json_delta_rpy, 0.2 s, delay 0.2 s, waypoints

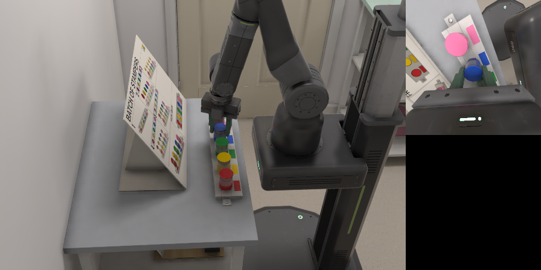R 278 -67 57, 0 0 -100, -93 36 0, 39. Base. Camera 385 1047 1013, -4 -75 -66, -100 5 0

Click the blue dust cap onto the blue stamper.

{"arm": {"position": {"x": 0.0, "y": 0.0, "z": 6.0}, "rotation": {"roll": 0.0, "pitch": 0.2, "yaw": 1.0}, "grip": 0.00}, "base": {"forward": -0.1, "left": 0.1, "turn_left": 0.0}}
